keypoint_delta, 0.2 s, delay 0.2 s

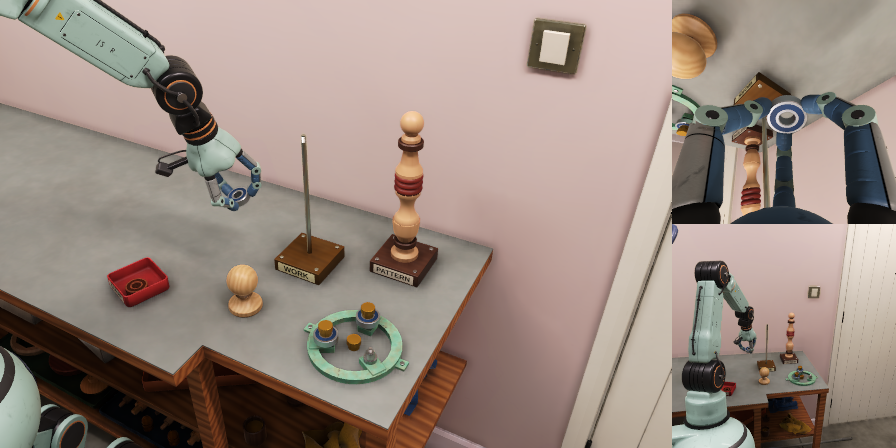R -194 606 961, 26 95 20, 24 -26 94, 34, tips 0 -22 145, 23 14 146, -22 13 146. Base. Camera 1496, -1 57 82, 100 2 0

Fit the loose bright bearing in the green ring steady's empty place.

R557500434506496503514503469t500529483i462479472m537479472 B500500500
